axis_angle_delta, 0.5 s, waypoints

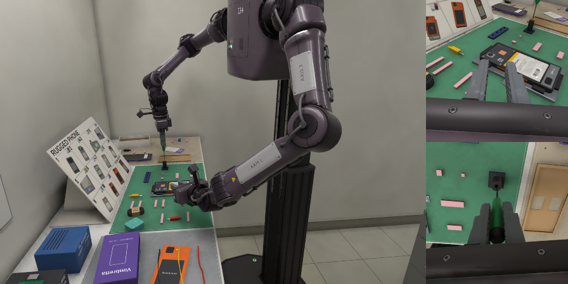R 347 -338 131, -3 0 -100, -4 -100 0, 14. L 354 6 90, 31 -93 -21, -95 -31 0, 20. Base. Camera 504 862 562, -30 -89 -34, -95 32 0

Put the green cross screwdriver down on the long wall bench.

right position: 0.0 0.1 -0.7; rotation: 0.11 -0.65 0.75 0.7; gripper: 0.0
left position: 0.0 0.0 0.0; rotation: -1.00 -0.05 0.00 0.1
